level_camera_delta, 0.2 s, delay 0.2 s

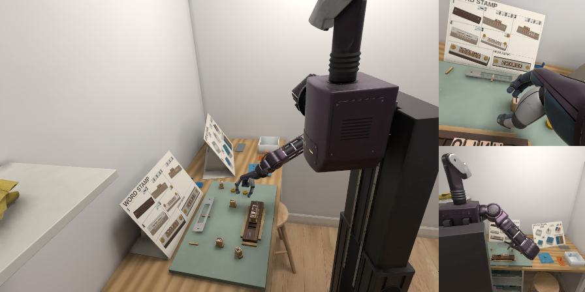R 34 704 906, -31 87 -37, -85 -8 53, 40, tips 12 13 105, 20 66 105, 5 66 105, -8 34 53, -18 34 49. Base. Camera 835, -5 45 89, 99 11 0

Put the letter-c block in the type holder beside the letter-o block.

R460501607497547497500t500500500i500500500m500500500r500500501l501499502 B500500500
